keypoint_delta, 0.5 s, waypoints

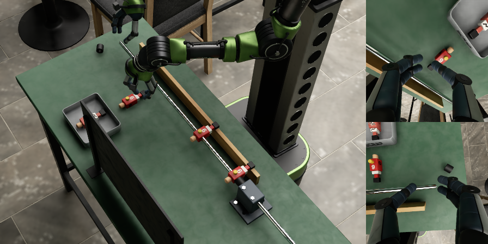R -207 1409 1363, -41 87 -28, -57 0 82, 42, tips 0 -30 145, 12 29 147, -12 29 147. L -129 1425 1114, 1 100 0, -95 1 30, 17, tips 0 18 145, 12 -17 146, -12 -16 146. Base. Camera 1530, 1 82 57, 100 -1 0

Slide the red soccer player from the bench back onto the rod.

R500500500t500500500i500500500m500500500 L450543536494499501502499498t500500501i500500500m500500500 B500500500
